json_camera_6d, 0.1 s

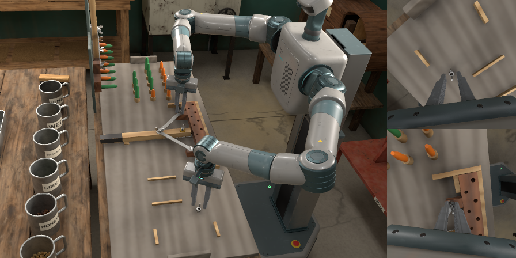R -61 -84 1869, -8 76 64, 99 14 -5, 14. L 22 260 1477, -8 76 64, -96 -23 16, 30. Base. Camera 1204, 8 -76 -64
{"right": {"position": [-0.061, -0.084, 1.869], "rotation": [0.128, -0.634, 0.763, 0.989, 0.143, -0.046], "gripper": 0.014}, "left": {"position": [0.022, 0.260, 1.477], "rotation": [-0.271, 0.604, -0.749, -0.959, -0.235, 0.158], "gripper": 0.030}, "base": [0.000, 0.000, 0.000]}

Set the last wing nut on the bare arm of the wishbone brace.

{"right": {"position": [-0.062, -0.084, 1.868], "rotation": [0.144, -0.632, 0.762, 0.986, 0.153, -0.060], "gripper": 0.000}, "left": {"position": [0.020, 0.278, 1.492], "rotation": [-0.272, 0.603, -0.750, -0.959, -0.237, 0.157], "gripper": 0.030}, "base": [0.000, 0.000, 0.000]}
